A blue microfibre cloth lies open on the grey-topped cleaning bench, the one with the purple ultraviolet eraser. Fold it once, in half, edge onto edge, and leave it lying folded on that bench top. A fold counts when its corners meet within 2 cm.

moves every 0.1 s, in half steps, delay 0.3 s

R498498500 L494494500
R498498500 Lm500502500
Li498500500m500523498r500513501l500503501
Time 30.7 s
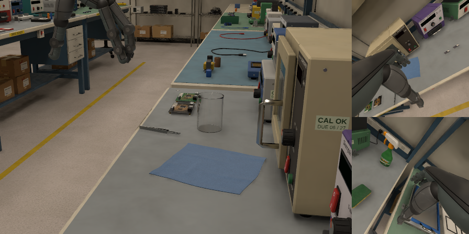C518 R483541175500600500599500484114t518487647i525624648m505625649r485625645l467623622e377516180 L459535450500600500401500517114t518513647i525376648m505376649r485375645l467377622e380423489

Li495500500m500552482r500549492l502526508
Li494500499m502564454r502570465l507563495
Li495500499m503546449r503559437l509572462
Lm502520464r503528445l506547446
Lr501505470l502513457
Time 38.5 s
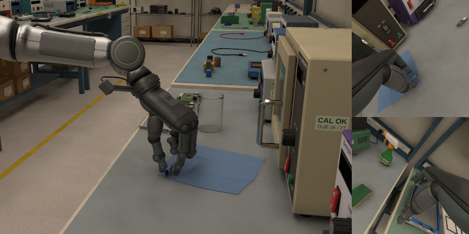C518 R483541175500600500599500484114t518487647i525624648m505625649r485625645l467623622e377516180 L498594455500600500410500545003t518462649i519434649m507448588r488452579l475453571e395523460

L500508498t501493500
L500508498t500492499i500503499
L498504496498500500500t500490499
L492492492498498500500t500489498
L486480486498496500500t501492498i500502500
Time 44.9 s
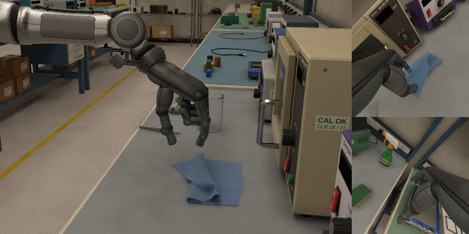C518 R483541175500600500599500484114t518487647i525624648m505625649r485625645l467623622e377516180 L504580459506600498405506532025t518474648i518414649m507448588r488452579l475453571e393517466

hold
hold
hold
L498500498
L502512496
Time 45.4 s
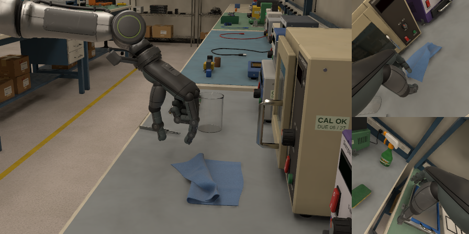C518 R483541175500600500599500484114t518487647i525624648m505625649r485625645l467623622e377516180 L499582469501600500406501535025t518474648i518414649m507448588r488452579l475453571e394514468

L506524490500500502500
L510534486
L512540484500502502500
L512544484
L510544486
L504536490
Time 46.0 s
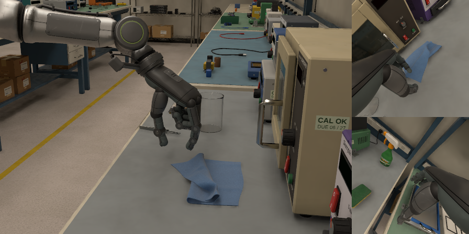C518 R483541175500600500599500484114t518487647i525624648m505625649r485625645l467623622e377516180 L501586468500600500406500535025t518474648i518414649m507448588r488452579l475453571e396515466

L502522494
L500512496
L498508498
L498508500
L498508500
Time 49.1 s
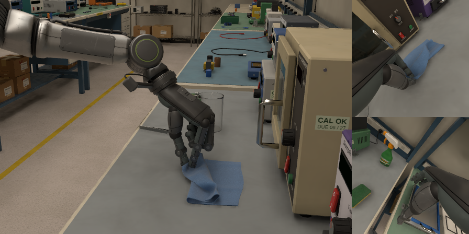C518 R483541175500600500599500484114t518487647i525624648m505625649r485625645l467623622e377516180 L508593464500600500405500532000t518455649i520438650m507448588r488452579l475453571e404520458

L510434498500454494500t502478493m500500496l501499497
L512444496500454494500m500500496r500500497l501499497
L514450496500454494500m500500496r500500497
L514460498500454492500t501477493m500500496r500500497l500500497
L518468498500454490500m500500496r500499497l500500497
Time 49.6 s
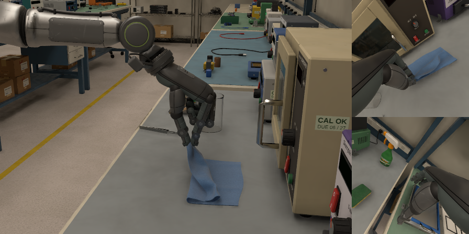C518 R482540175500600500599500484114t518487647i525624648m505625649r485625645l467623622e377516180 L509581464503600500400503508000t518456649i520440649m507448584r488452575l475453567e398518463

L522482498502456490500r500499497
L528496500502456488500t501477492i503519492m500500497r500499497l500499497
L536516502504458488500m500499497r500499497
L542532506506460486500t501476492i502519492
L540540504506468488500r499499498l500499499
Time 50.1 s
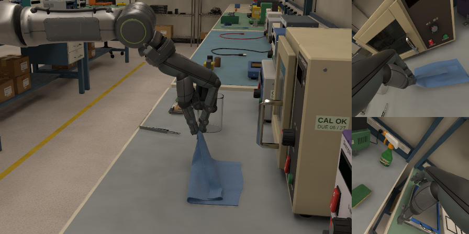C518 R483540175500600500599500484114t518487647i525624648m505625649r485625645l467623622e377516180 L514575464508600502404509475000t519455650i521440649m507448577r489451570l475452563e398521460

L532540504506476490500m500499499r499498499
L520530502
Lr500498499
hold
L498500500502498498500
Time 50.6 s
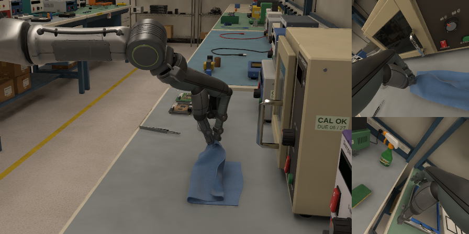C518 R483541175500600500599500484114t518487647i525624648m505625649r485625645l467623622e377516180 L521581465514599508412516456000t519456650i521441649m507446574r488450567l474450561e404527451

L498498500
hold
hold
hold
hold
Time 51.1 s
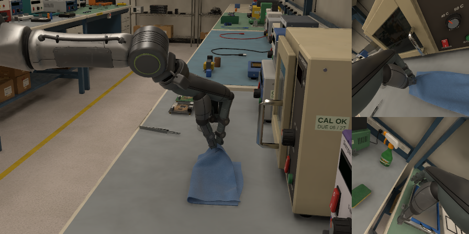C518 R483541175500600500599500484114t518487647i525624648m505625649r485625645l467623622e377516180 L522582465515598509413518454000t519456650i521441649m507446574r488449566l474450561e404527450

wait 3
L506510500
L514524500500496498500
L522534498
L524538498500494496500
L522540498500494496500
L520536498
L514526498502496498500
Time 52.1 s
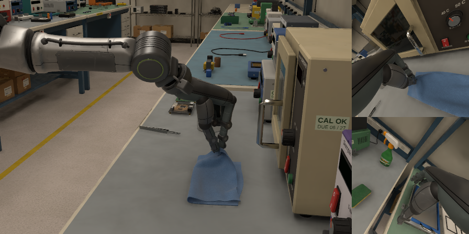C518 R483541175500600500599500484114t518487647i525624648m505625649r485625645l467623622e377516180 L524586465516598509414518453000t519456650i521441649m507446574r488448566l474450561e408528446

hold
hold
hold
hold
Lt501476492
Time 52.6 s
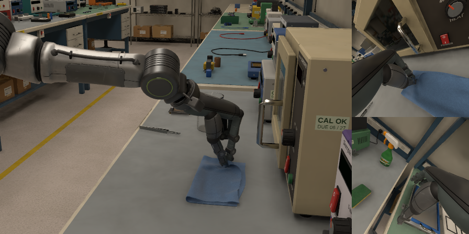C518 R483541175500600500599500484114t518487647i525624648m505625649r485625645l467623622e377516180 L528592465517598510415519451000t519456650i521441649m507446574r488448566l474450561e411529442

Lt500485494i500509496m500501503r500501502l501501502
Lt499501497i497490501m500502509r500502505l501501504
Lt499513499i497481501m500501508r500504508l501504507
Lt500516499i498481500m500502507r500502509l501502508
Li499485499m500502505
Lt500505500m500501504r500500502l500500503
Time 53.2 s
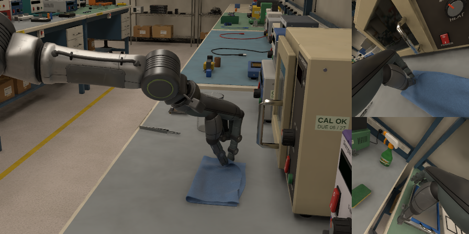C518 R483541175500600500599500484114t518487647i525624648m505625649r485625645l467623622e377516180 L528592465517598510415520451000t518457648i519433650m508448582r488451571l475452565e411529442

Li500498500r500500502
Lm500499502l500500501
hold
Lm500499501
hold
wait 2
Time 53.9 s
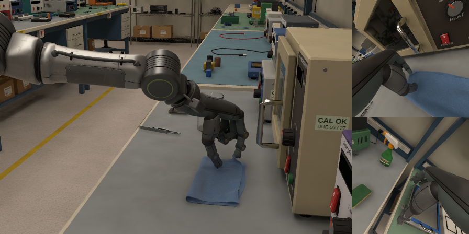C518 R483541175500600500599500484114t518487647i525624648m505625649r485625645l467623622e377516180 L528592465517598510415520451019t518470648i518418649m508448588r488452579l475454571e411529442

L502492502502500496500
L510488506504500490500
L520486512508500484500
L532488518510500482500
L540490522510500480500
L542492524510500480500
L540496522510500482500
L534500518508500486500
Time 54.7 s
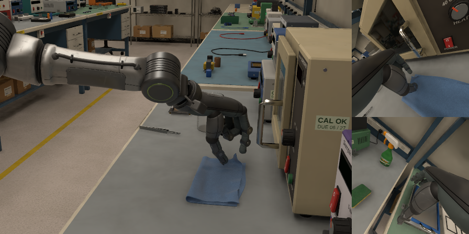C518 R483541175500600500599500484114t518487647i525624648m505625649r485625645l467623622e377516180 L533590468526596515417529452019t518470648i518418649m508448588r488452579l475454571e413529440

L526504514
L518506510
L508506506
L502504504
L500502502
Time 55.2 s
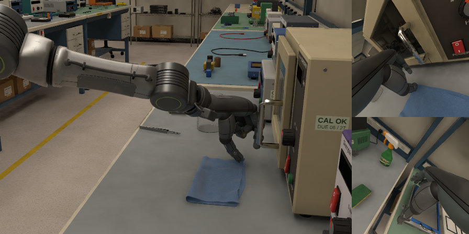C518 R483541175500600500599500484114t518487647i525624648m505625649r485625645l467623622e377516180 L540591471533592519420538454019t518470648i518418649m508448588r488452579l475454571e418527438

L498498502
L498488500
L496474500
L492456502
L484442504
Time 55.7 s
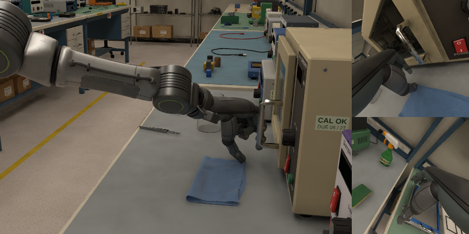C518 R483541175500600500599500484114t518487647i525624648m505625649r485625645l467623622e377516179 L541591472534592519420539454019t518470648i518418649m508448588r488452579l475454571e421526436

L468438510500508502500
L454442516498516506500
L444456522496526510500
L442466524496534512500
L444478524494540514500
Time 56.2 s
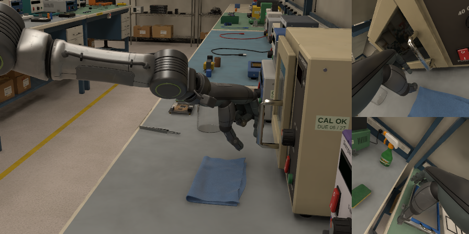C518 R483541175500600500599500484114t518487647i525624648m505625649r485625645l467623622e377516179 L537582473533592518419538456019t518470648i518418649m508448588r488452579l475454571e413526444

L448482524494542514500
L450486522494540514500
L454490520494538512500
L468492514
L480494508496516504500
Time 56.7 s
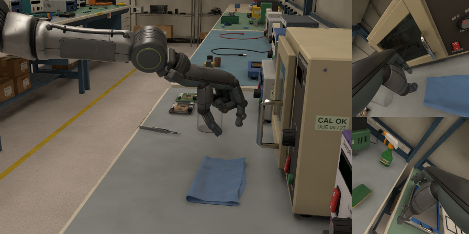C518 R483541175500600500599500484114t518487647i525624648m505625649r485625645l467623622e377516179 L528578477528595509408530474019t518470648i518418649m508448588r488452579l475454571e405522455

hold
hold
hold
hold
L482484506500504500500t500502500i500499500
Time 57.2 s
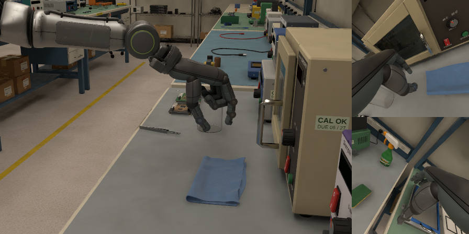C518 R483541175500600500599500484114t518487647i525624648m505625649r485625645l467623622e377516180 L523577479525597503404525487019t518470648i518418649m508448588r488452579l475454571e401517462

L464472512502510502500t500505500i500495500
L442456522502514504500t500508500i500492500
L428448526500518504500t500510500i499490500
L420442528500522504500t500511500i499489500
L416440528500522504500t500512500i500489500
L418440528500522506500
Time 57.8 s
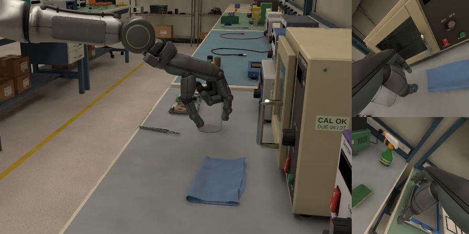C518 R483541175500600500599500484114t518487647i525624648m505625649r485625645l467623622e377516180 L518573481524597503403524492028t518476648i518412649m508448588r488452579l475454571e395513469

L422442526500522506500
L432448522498518504500
L444458518498516504500
L464472512
L480484506
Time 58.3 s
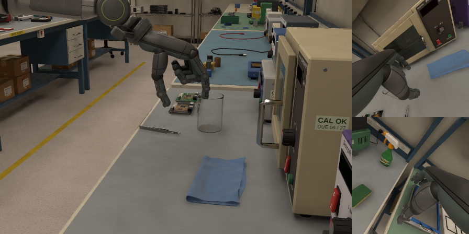C518 R483540175500600500599500484114t518487647i525624648m505625649r485625645l467623622e377516180 L504563486521598500402521504047t518489648i518400649m508448588r488452579l475454571e384502479

hold
hold
hold
hold
hold
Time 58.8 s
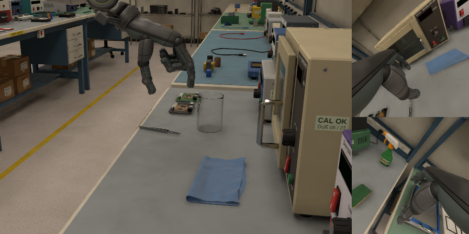C518 R483541175500600500599500484114t518487647i525624648m505625649r485625645l467623622e377516180 L497558488520598498403520511048t518489648i518400649m508448588r488452579l475454571e379494484

hold
hold
hold
hold
hold
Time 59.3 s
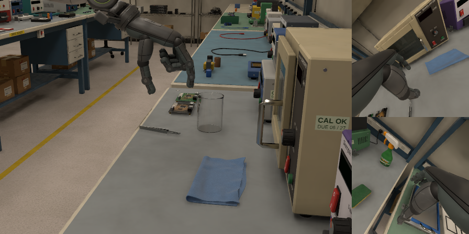C518 R483540175500600500599500484114t518487647i525624648m505625649r485625645l467623622e377516180 L497558488519598498403520511048t518489648i518400649m508448588r488452579l475454571e379494484

hold
hold
hold
hold
hold
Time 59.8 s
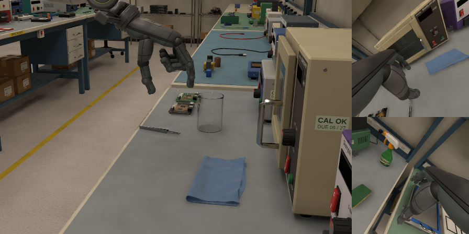C518 R483541175500600500599500484114t518487647i525624648m505625649r485625645l467623622e377516180 L497558488519598498403520511048t518489648i518400649m508448588r488452579l475454571e379494484

done
